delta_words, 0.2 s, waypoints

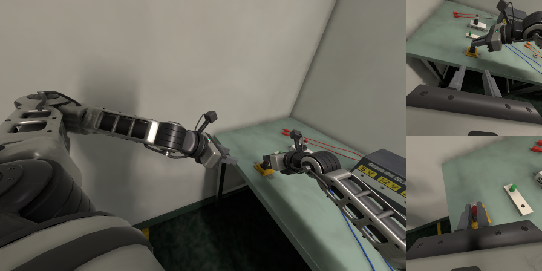R 264 392 399, -15 63 76, 98 0 20, 13. L 84 303 318, 76 57 31, 38 0 -93, 40. Base. Camera 1263, 0 58 82, 100 0 0

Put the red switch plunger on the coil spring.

R down 2 near 2 tipaway 3 tipleft 1 close 5 B500500500
